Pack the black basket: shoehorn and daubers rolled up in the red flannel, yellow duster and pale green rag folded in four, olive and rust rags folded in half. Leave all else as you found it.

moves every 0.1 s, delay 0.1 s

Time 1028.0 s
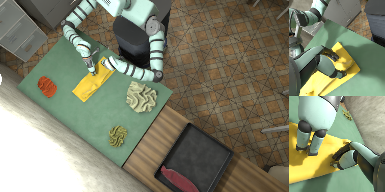C576 R409810368499600507516507401008t513529605i518549605m504550605e363789443 L434808375508600494582490443044t513489605i517433605m503432605e515787352

L507499496
L507499496
Ri500502500 L507499496
L507498496
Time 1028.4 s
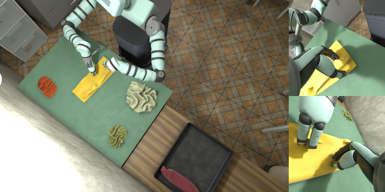C576 R409810368499600507516507401008t513529605i518549605m504550605e363789443 L437808372508600494582490443044t513489605i517433605m503432605e518787352

L507498495
L507499495
L508499496
L508498496
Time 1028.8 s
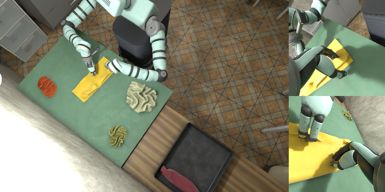C576 R409810368499600507516507401008t513529605i518549605m504550605e363789443 L440808370508600494582490443044t513489605i517433605m503432605e522787352

L507498496
Ri500502501 L507499495
L507499495
L506498496
